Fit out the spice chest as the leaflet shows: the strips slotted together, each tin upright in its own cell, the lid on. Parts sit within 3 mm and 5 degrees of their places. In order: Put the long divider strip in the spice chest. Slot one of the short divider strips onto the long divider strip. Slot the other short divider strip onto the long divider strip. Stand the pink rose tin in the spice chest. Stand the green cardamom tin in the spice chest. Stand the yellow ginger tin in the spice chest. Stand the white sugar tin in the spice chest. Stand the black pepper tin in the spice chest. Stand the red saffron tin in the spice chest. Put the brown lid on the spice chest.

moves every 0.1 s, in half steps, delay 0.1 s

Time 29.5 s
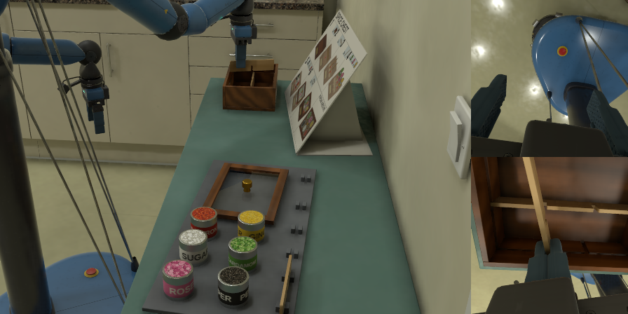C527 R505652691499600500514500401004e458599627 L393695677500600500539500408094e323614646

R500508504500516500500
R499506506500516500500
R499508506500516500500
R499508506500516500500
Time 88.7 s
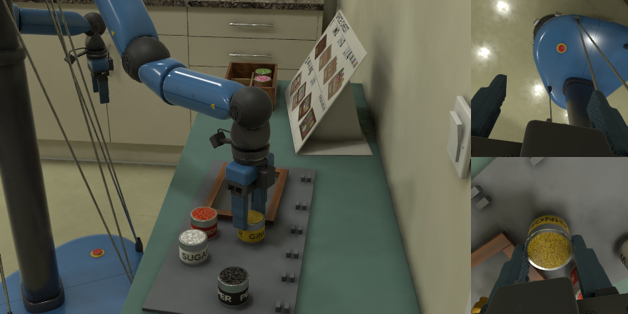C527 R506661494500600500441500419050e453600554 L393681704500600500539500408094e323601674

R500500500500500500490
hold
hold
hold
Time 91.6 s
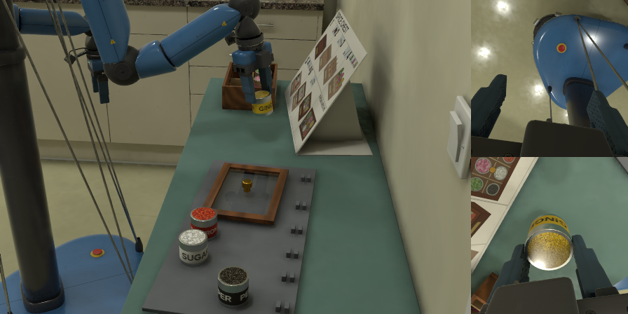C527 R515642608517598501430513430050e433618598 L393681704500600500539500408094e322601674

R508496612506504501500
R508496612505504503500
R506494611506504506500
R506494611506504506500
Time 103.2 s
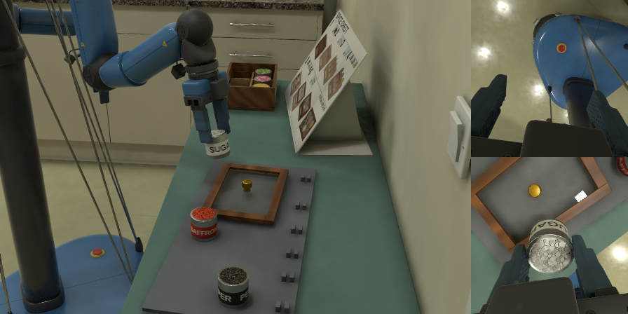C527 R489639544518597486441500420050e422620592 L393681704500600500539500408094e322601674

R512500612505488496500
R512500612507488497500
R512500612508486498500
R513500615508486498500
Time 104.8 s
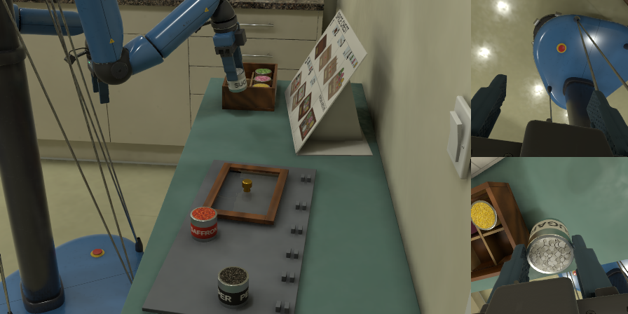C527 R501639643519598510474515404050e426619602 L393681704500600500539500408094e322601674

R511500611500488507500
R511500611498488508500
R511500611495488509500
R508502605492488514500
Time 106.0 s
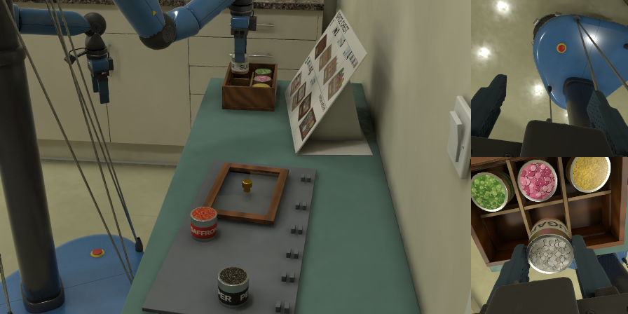C527 R505643684500600500489500401050e450606630 L393681704500600500539500408094e322601674

R501518503500498500500
R501536503
R502548501
R502552501
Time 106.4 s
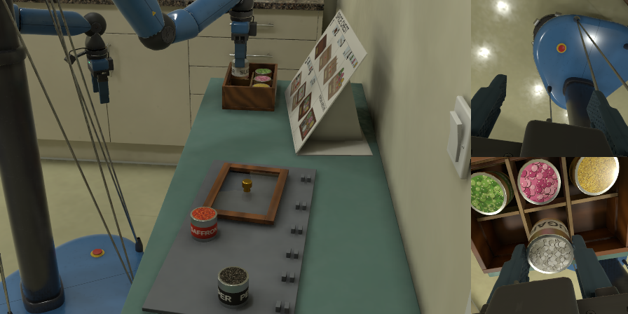C527 R505648685500600500490500401050e450606630 L393681704500600500539500408094e323601674

R500548500
R500542500
R500532500
R498520499
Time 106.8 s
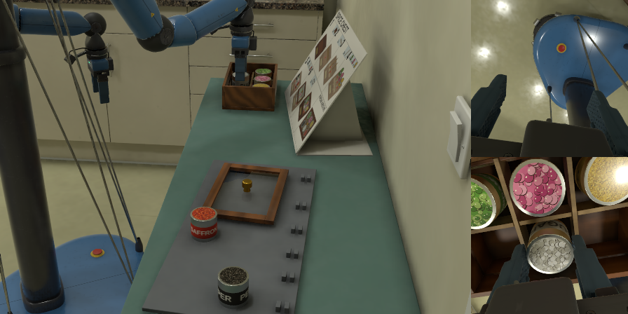C527 R505659685500600500490500401050e449607629 L393681704500600500539500408094e323601674

R498508499
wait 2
R500502500500500500510
R500502500500500500504
hold
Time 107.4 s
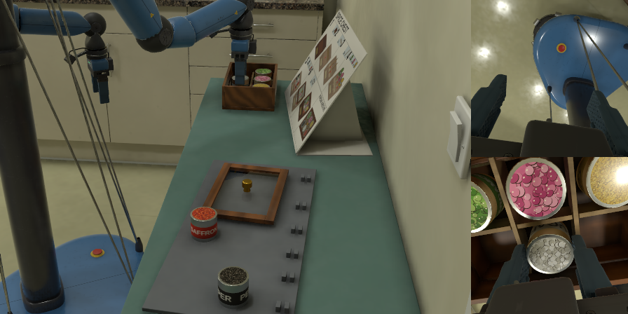C527 R505660685500600500490500401050e448607629 L393681704500600500539500408094e323601674

hold
R500492500
R500480500
R500468500
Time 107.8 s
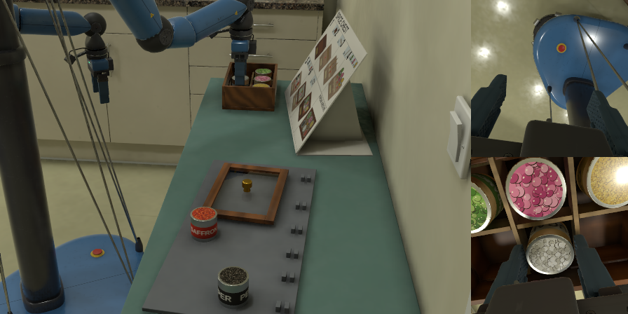C527 R505660685500600500490500401054e448608629 L393681704500600500539500408094e323601674

R500458500
R500456481
R499462451500504500500
R497474419502506497513
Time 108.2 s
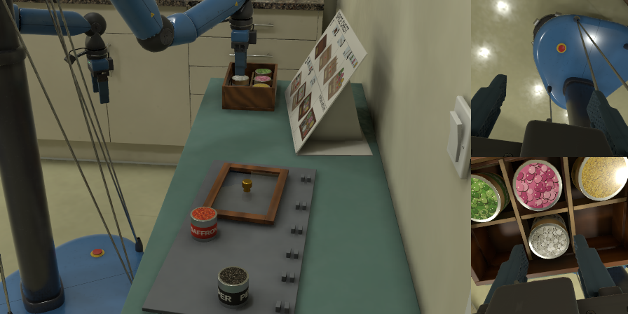C527 R505652683500600500490500401054e448608628 L393681704500600500539500408094e323601674

R496486400506506494500
R497496391507508492500
R497500391505508491500
R497500391503508490500
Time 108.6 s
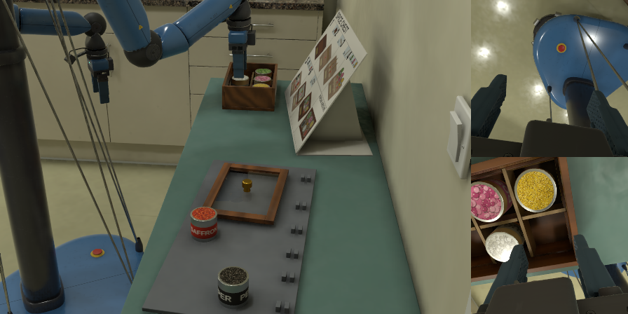C527 R504648663504600504485505401059e441614615 L393681704500600500539500408094e323601674

R497500391502508492500
R498500390499508495500
R498500390498508496500
R496500389498508496500
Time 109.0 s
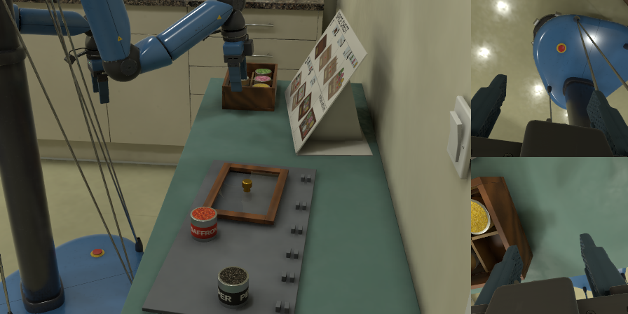C527 R503648639511599506479508402067e430619603 L393681704500600500539500408094e323601674

R496500389497508498500
R496500389495508497500
R496500389495508497500
R496500389494510499500
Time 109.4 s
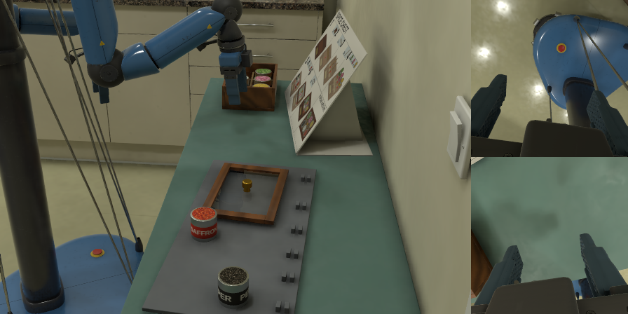C527 R502647615513599504474507404067e422620598 L393681704500600500539500408094e323601674

R497500387493510500500
R496500386493508500500
R496500386496508500500
R496500389496508500500
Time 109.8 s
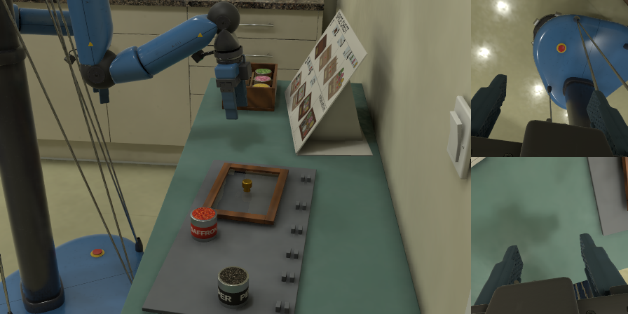C527 R501647591514599500468504405067e419620596 L393681704500600500539500408094e323601674

R495500388495508501500
R496500386493508503500
R497500387493508503500
R496500389495508501500
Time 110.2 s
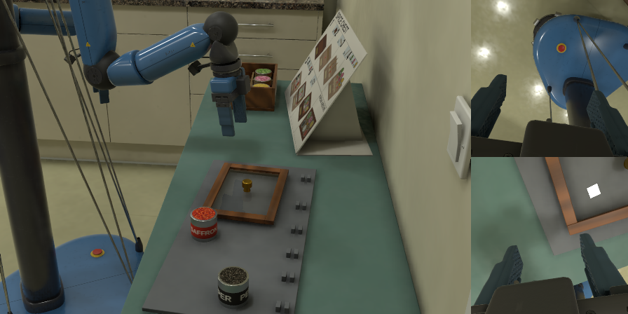C527 R499647566513599497462502407067e423620594 L393681704500600500539500408094e323601674

R495500388496508502500
R495498388497508505500
R495498388499508506500
R495500388500510507500
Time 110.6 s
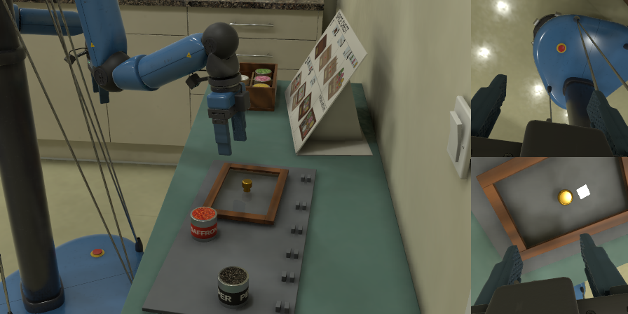C527 R498647542511599494457499410067e430618587 L393681704500600500539500408094e323601674

R495500388501510505500
R495498388503508507500
R494498389506508510500
R494498392506508510500
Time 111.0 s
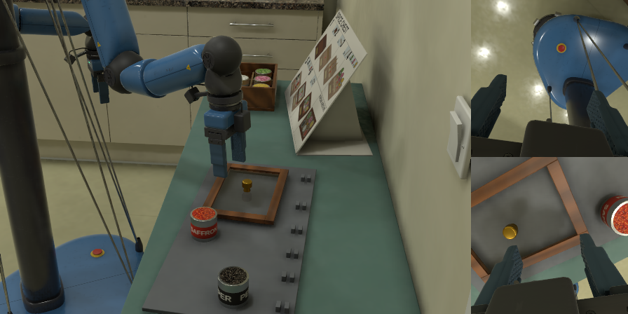C527 R496647518506600496451499413067e439614573 L393681704500600500539500408094e323601674

R495498390506508506500
R495498390503508502500
R495498388499508502500
R494498392499506502500
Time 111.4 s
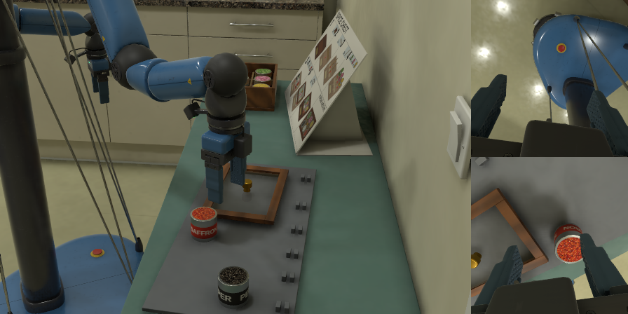C527 R495647494501600501446501416067e447604556 L393681704500600500539500408094e323601674

R496496400498506499500
R499496416498506499500
R500498442
R499498467498502499500
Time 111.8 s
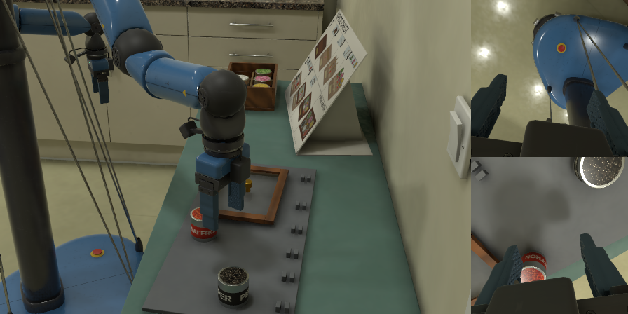C527 R493647473500600501442501418067e451591540 L393681704500600500539500408094e323601674

hold
R501498498
hold
hold
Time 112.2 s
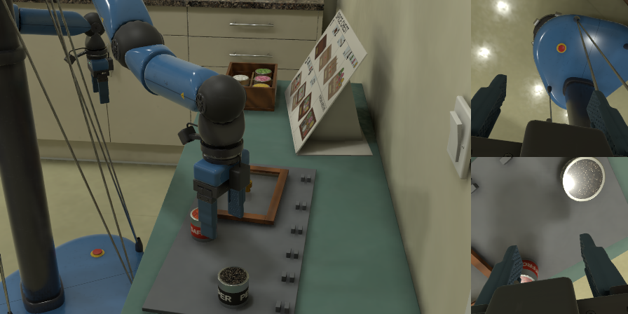C527 R493646468500600500441501419067e452588537 L393681704500600500539500408094e323601674

B500498500
B498490500
B495480501
B493473501
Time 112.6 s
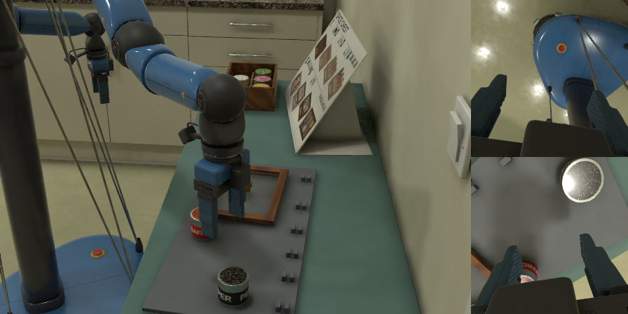C527 R494646467501600500441500419067e452588535 L394682703500600500539500408094e323601672

B493470501
B493471501
B495478501
B497488500
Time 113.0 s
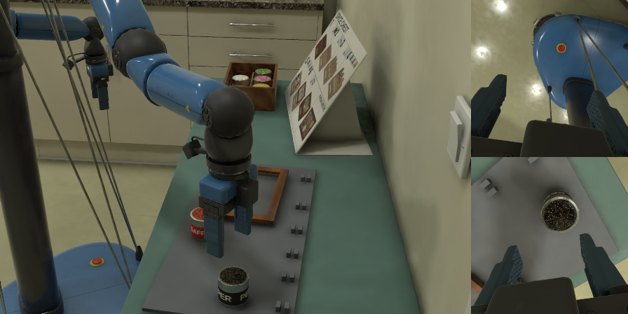C527 R496647454500600500442501419067e454588523 L396681689500600500539500408094e325601659

hold
hold
hold
hold
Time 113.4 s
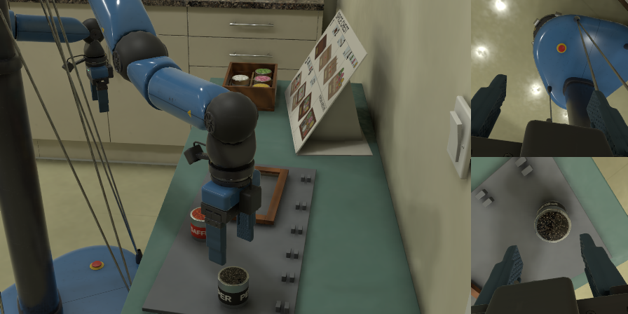C527 R497646452500600500442500419067e455588520 L396681687500600500539500408094e325601656

hold
hold
hold
hold
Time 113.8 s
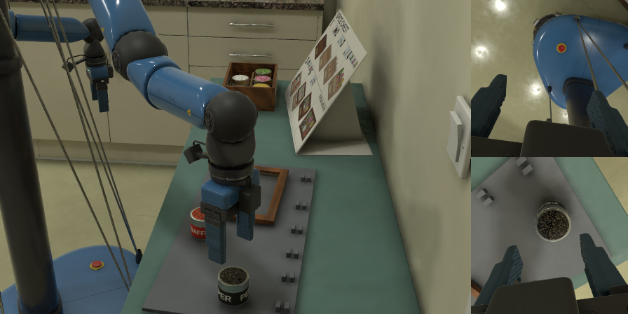C527 R497647451500600500442500419067e455588520 L396681686500600500539500408094e325601656

hold
hold
hold
hold
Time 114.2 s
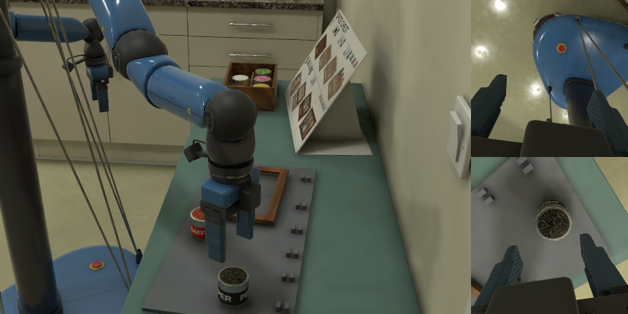C527 R497646452501600500442500419067e455588520 L396682687500600500539500408094e325601656

hold
hold
hold
R502510497
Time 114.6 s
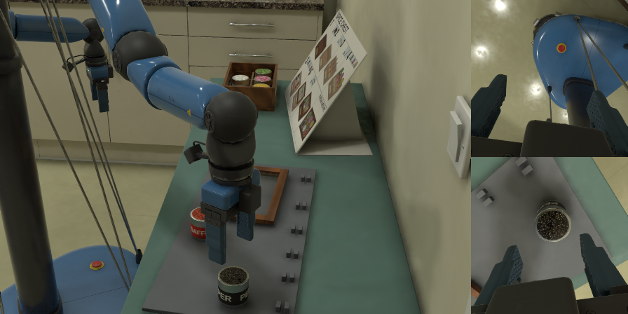C527 R497646451500600500442500419067e455588520 L396681686500600500539500408094e325601656

R506526490
R509538485499502502500
R509544485
R506538490
